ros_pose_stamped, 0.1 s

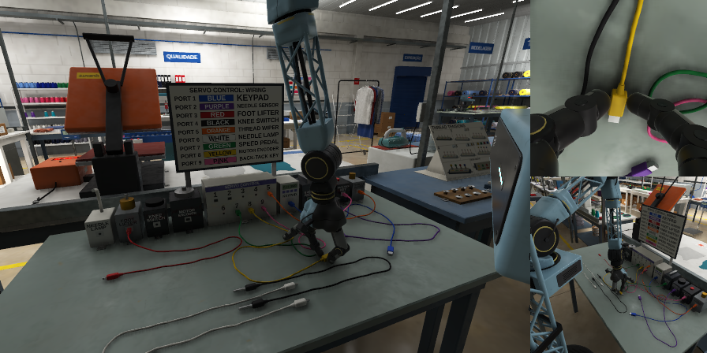R 468 -177 25, -2 -15 -99, 98 -18 1, 15, tips 0 -20 176, 30 125 157, 0 18 178, -30 125 157. Camera 196 412 451, 61 -73 -30, -77 -64 -1
pose: {position: {x: 0.4676, y: -0.1771, z: 0.0249}, orientation: {x: 0.767, y: 0.637, z: -0.055, w: 0.053}}
gripper: {position: 0.0147}
thumb: {thumb_x: 0.0000, thumb_y: -0.0201, thumb_z: 0.1759}
index: {index_x: 0.0303, index_y: 0.1248, index_z: 0.1569}
middle: {middle_x: 0.0000, middle_y: 0.0179, middle_z: 0.1781}
ring: {ring_x: -0.0303, ring_y: 0.1246, ring_z: 0.1567}

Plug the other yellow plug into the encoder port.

pose: {position: {x: 0.4680, y: -0.1771, z: 0.0245}, orientation: {x: 0.767, y: 0.637, z: -0.055, w: 0.053}}
gripper: {position: 0.0000}
thumb: {thumb_x: 0.0000, thumb_y: -0.0160, thumb_z: 0.1758}
index: {index_x: 0.0303, index_y: 0.1247, index_z: 0.1570}
middle: {middle_x: 0.0000, middle_y: 0.0169, middle_z: 0.1781}
ring: {ring_x: -0.0303, ring_y: 0.1242, ring_z: 0.1575}
